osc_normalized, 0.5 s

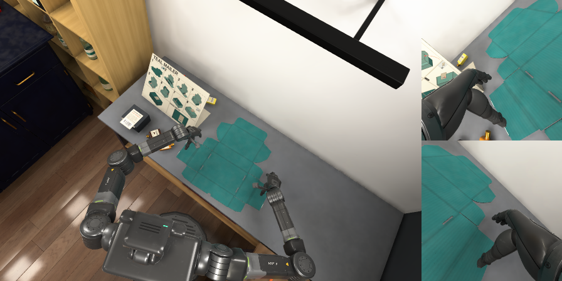R 444 -441 54, 1 6 -100, 98 -19 0, 96, tips 15 -12 123, 21 106 124, 4 106 125, -13 107 122, -28 104 102. L 578 9 81, -14 3 -99, -88 45 14, 96, tips 15 12 123, 21 -106 124, 4 -106 125, -13 -107 122, -28 -104 102. Base. Camera 39 -111 1374, 40 2 -91, 23 -97 8

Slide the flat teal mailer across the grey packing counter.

[-0.005, 0.002, 0.010, 0.000, 0.000, 0.000, -1.00, 0.000, 0.000, 0.000, 0.000, 0.000, 0.000, 0.000, 0.000, 0.000, 0.000, 0.000, 0.000, 0.000, 0.000, 0.000, -0.006, 0.005, -0.005, 0.000, 0.000, 0.000, -1.00, 0.000, 0.000, 0.000, 0.000, 0.000, 0.000, 0.000, 0.000, 0.000, 0.000, 0.000, 0.000, 0.000, 0.000, 0.000, 0.000, 0.000, 0.000]
